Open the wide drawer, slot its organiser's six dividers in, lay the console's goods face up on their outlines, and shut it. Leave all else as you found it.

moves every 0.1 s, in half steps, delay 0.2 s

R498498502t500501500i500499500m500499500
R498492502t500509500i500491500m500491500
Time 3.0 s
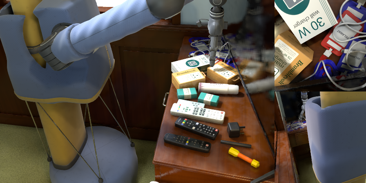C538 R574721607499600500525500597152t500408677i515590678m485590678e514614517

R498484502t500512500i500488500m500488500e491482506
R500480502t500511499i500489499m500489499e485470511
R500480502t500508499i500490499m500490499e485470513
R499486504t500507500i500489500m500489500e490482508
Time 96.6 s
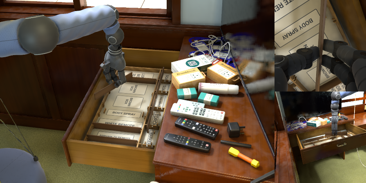C538 R458745588490599510434486574000t500489675i515509677m485509678e416624489

R513488498498536500500
R513488498498536498500e499508494
R513488498500536498500e498504491
R513486498500536498500
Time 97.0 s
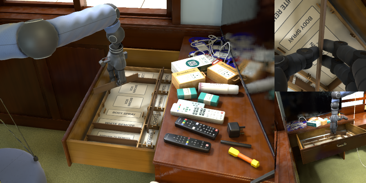C538 R462743588494599511456487589000t500489675i515509677m485509678e416626486

R512488500498536498500
R510490500498536500500
R512492500500536500500
R513500498500538498500
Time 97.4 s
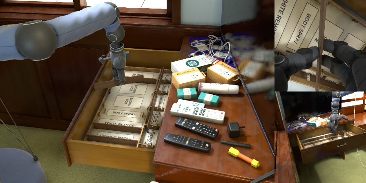C538 R465741587498599512480488597000t500489675i515509677m485509678e415626485

R513514498498536498500
R511538498498534498500e507528506
R508562500500530500500e509540506
R504576501500522500500
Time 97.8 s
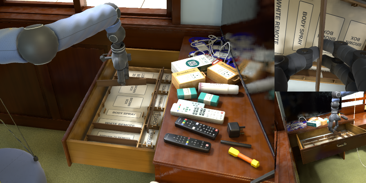C538 R468744587502599511509489599000t500489675i515509677m485509678e416630484

R502576500500512498500
R500562500500506498500
R498542500
R498520502
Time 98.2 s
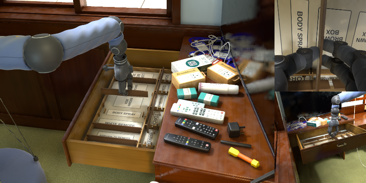C538 R469758586503599511520489597000t500489675i515509677m485509678e418638485

hold
hold
R498496502
hold
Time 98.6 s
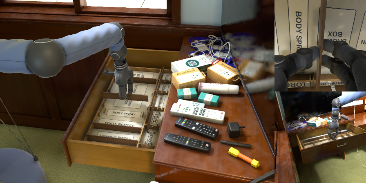C538 R469763586503599511521488597000t500489675i515509677m485509678e418642485

R497502495501502506500
R496508489500502510500
R497512487502500511500
R497512493501500506500
R498506498
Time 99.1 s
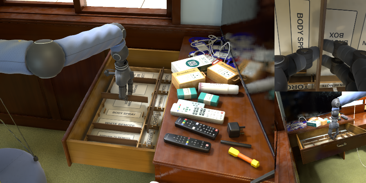C538 R469764585500599511522489597000t500489675i515509677m485509678e418643485

R498502502
R498498502
hold
hold
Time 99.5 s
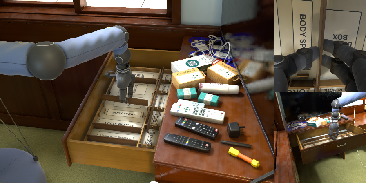C538 R469766584497599512522489597000t500489675i515509677m485509678e418645485

hold
R498502500500498500500
R498506500502498500500e501502504
R498508500e501504504
R500506502e502510502
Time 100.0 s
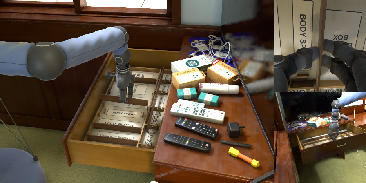C538 R469767584497599512521489597000t500489675i515509677m485509678e418645485

R500506502
R502502500
R502500498
R504498499
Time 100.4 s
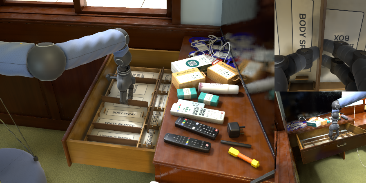C538 R469769584497599513521488597000t500489675i515509677m485509678e418646485

R504498501
R498496502
hold
hold
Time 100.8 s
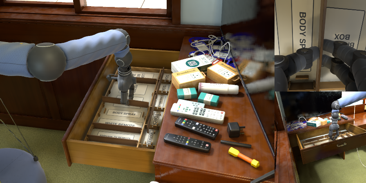C538 R470769584496599513521488597000t500489675i515509677m485509678e418646485

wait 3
R500498502
R497502504498502498500
R495504503497502495500
R495506503497502493500
R497508504
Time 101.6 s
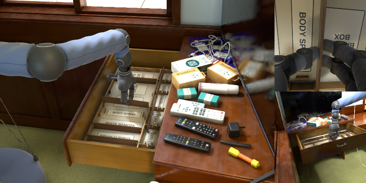C538 R470769584497599513522488597000t500489675i515509677m485509678e418646485

R498510502499500496500
R498508502
R498506502
R498506502
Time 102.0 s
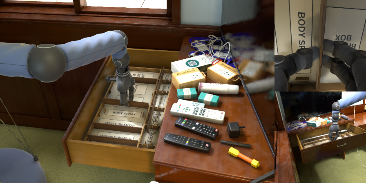C538 R469771584501599511522489597000t500489675i515509677m485509678e419647485

R498508502
R498508502
R498508502
R498506502
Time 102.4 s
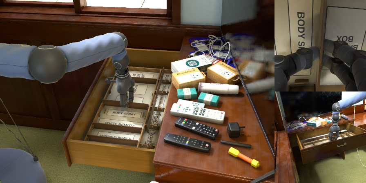C538 R469774584501599511522489597000t500489675i515509677m485509678e419649485

R498504502
hold
hold
hold
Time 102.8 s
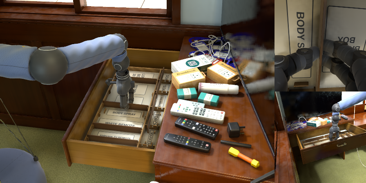C538 R469775584501599511522489597000t500489675i515509677m485509678e419650486

Rt500523488i500481491m500480490
Rt500504499i500496499m500496499
Rt500499500i500501500m500501500
Rt500498500i500502500m500502500
Rt500497499i500503499m500503499
Rt500494499i500507499m500508499
Rt500492500i500508500m500508500
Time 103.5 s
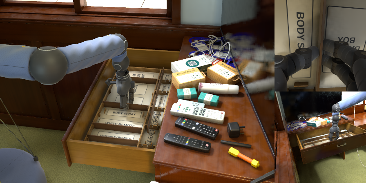C538 R469775584501599511522489597002t500486676i515511678m485511678e419650486

Rt500496501i500506501
Rm500502501
hold
R498492500
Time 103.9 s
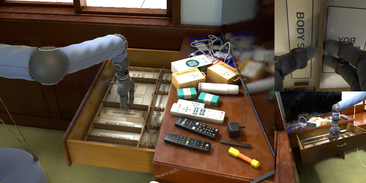C538 R469775584501599511522489597016t500480676i515518678m485518678e419650486

R498480500
R498468502
R499462504
R502460502500494500500t500496500i500503500m500503500e500478502
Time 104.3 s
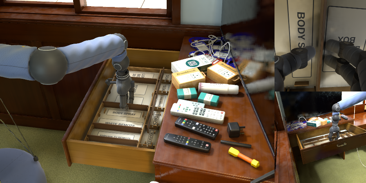C538 R469774584501599511522489597016t500480676i515519678m485518678e419649485

R505460497500486500500e499474504
R510464492500476500500t500497500e499476504
R519476488500468500500e499480504
R524482484500464500500e502484511
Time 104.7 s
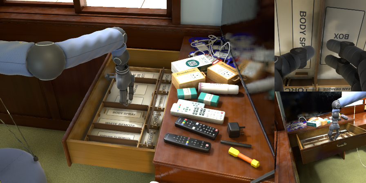C538 R470766584501599511517489598020t500478677i515521678m485520678e418644485

R524490482498464500500
R526486483498464498500
R526488483498464498500
R526488483500464500500
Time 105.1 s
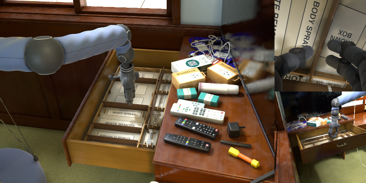C538 R474763580498599511493489599022t500477677i515522678m485521679e418639486

R524488484500464500500
R524488482498464500500
R526488483498464498500
R526488485500464498500e505484524
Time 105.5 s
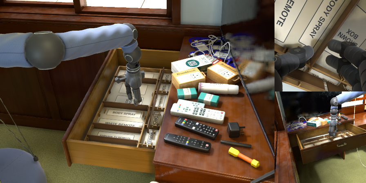C538 R480761576495599510464488593022t500477677i515522678m485521679e419635489

R524488482500464500500
R524486482498464500500
R524488482498464500500
R526488483498464498500
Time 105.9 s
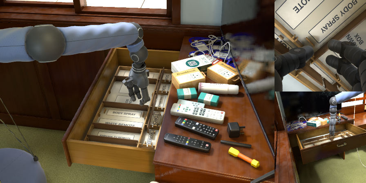C538 R485760573493599509444488582022t500477677i515522678m485521679e419632492

R524488482498464498500
R524488482498464500500
R524488482500464500500
R526488485500464500500e507502528
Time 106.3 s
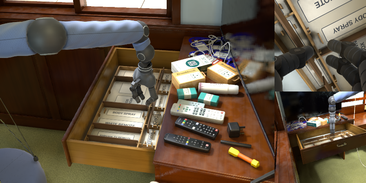C538 R491758569491599507424489565022t500477677i515522678m485521679e420629496

R524486482498464498500e507508524
R522490484498464498500e509508528
R521498486498466500500e508506532
R517506489498472500500e509514528
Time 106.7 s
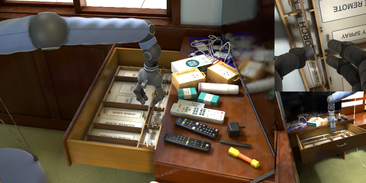C538 R497756565490599504409489539022t500477677i515522678m485521679e421627502

R507518495498480500500e508532512
R502522498500488500500e509542506
R502518500
Rt500496501
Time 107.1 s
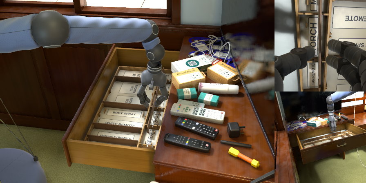C538 R499758563491600502403490522020t500479676i515522678m485521679e422631503

R500498500
Rt500495501
R500502500
R498514500
R496526499501498504500t500496500
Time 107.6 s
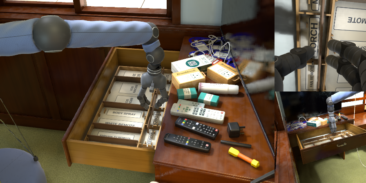C538 R499760563491600502403490521021t500478677i515522678m485521679e422632503

R496532499
R494528501t500501500
R492526500
R491520502t500502500
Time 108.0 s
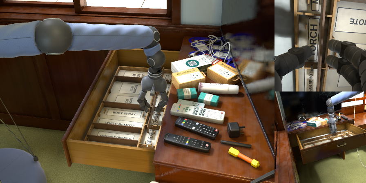C538 R499765563489599502403489520024t500474677i515522678m485521679e422635504

R496510501
hold
hold
Rt500506500i500494500m500494500
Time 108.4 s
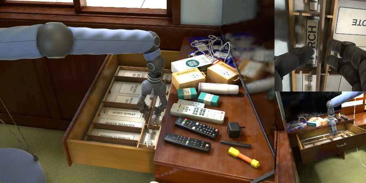C538 R498769563489599502403488520023t500476677i515522678m485521679e423638504

hold
Rt500506500i500494500m500494500
Rt500506500i500494500m500494500
Rt500506500i500494500m500494500
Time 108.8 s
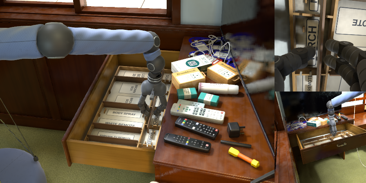C538 R498770563489599502403488520013t500481677i515517678m485517679e423638504

Rt500506500i500494500m500494500
Rt500506499i500494499m500494499
Rt500505498i500496498m500496498
Rt500520489i500485492m500484492
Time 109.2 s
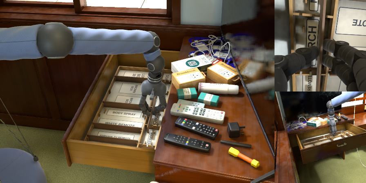C538 R498770563489599502403488520002t500487677i515511679m485511679e423638504

Rt500533479i500475486m500474485
Rt500537474i500470483m500470482
Rt500536476i500471484m500470483
hold
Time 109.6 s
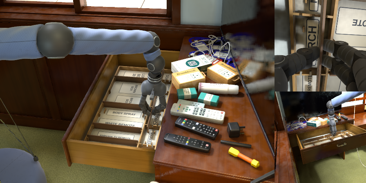C538 R498770563489599502403488520000t500490676i515510677m485509678e423638504

Ri500470484
hold
R498492502
R498478502
R498466502
R498458502
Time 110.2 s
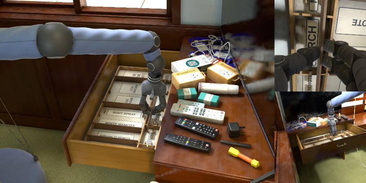C538 R498769563489599502403488520000t500490675i515510677m485509677e423638504

R495456503500504500500
R491458504500512502500
R485466505500522502500
R476480505500530500500
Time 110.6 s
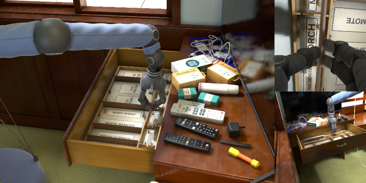C538 R498761563489599503403488522000t500490675i515510677m485509677e422633502

R470494506500534500500e494510470
R468502506500536500500e494514470
R469502510500536500500e495518473
R468502508500536500500e494522468
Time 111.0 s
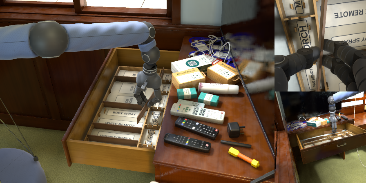C538 R493758564489599505410488542000t500490675i515510677m485509677e420632496

R467502510502536500500e494518470
R468502508502536500500e492520468
R467500510502536500500
R468502508500536502500
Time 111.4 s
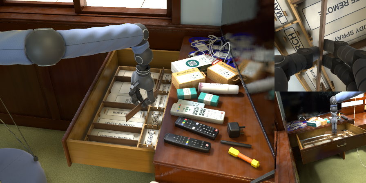C538 R487759565492599508427489567000t500490675i515510677m485509677e418635487

R468502508500536502500
R470500508500536500500
R468500508502536500500
R468502508502536500500
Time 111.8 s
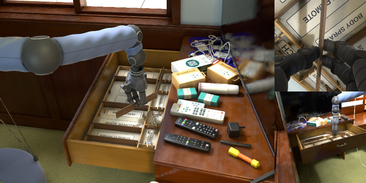C538 R481759566493599509444489582000t500490675i515510677m485509677e417638483

R468502508500536500500
R467500510500536500500e493512482
R467500510500536500500
R468502508500536502500
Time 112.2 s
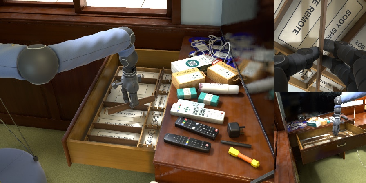C538 R474760568497599511470489595000t500490675i515510677m485509677e414642475

R468502508500536502500
R468502508502534500500
R468500508500534500500
R470500508500536500500
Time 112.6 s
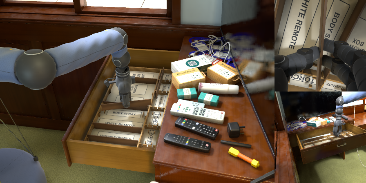C538 R469761569499599511493489599000t500490675i515510677m485509677e413644473

R474502509500532500500e497510493
R481508504500524500500
R489506504500516500500
hold
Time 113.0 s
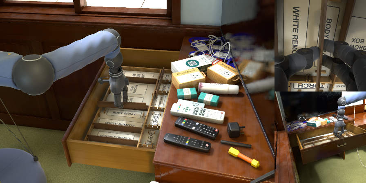C538 R464762570502599511516489598000t500490675i515510677m485509677e412647469

R498498502500502500500
hold
hold
R502500492500500502500
R506504483501500504500
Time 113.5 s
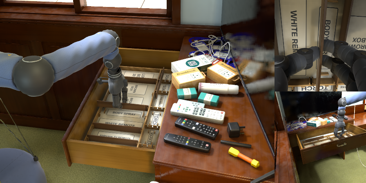C538 R463763570502599511522489597000t500490675i515510677m485509677e412647469

R508508481501500504500
R505510487
R501508494500500502500
hold
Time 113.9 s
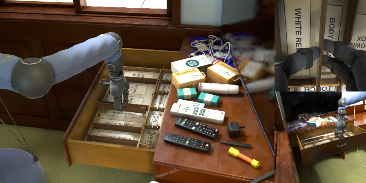C538 R464765567500599512522489597000t500490675i515510677m485509677e411648468

hold
hold
R498500502
R498504502498500500500
R498506500
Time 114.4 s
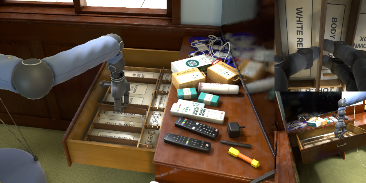C538 R464766567499599511522489597000t500490675i515510677m485509677e411649468

R498506500
R498506500
R498506502
R500502502
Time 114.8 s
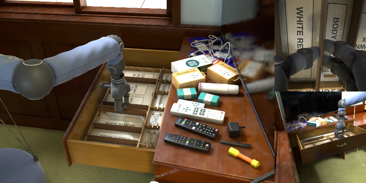C538 R464768566499599511522490597000t500490675i515510677m485509677e411650468

R502500500
R504498501
R504496501
R504496501
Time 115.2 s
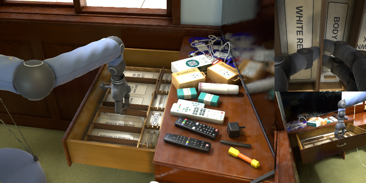C538 R465769566499599511522490597000t500490675i515510677m485509677e412651469

R504496501
R502498500
R502496500
R502496500
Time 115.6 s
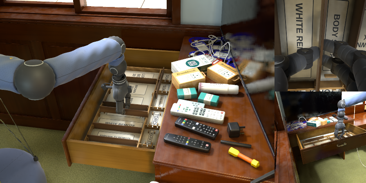C538 R466769566499599511522490597000t500490675i515510677m485509677e412651469

hold
hold
hold
R498500502498500498500
R498504502499500494500
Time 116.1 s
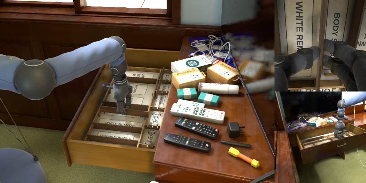C538 R467769566499599511522490597000t500490675i515510677m485509677e412651469

R496506501500500492500
R496508499499500494500
R498508502
R500508502
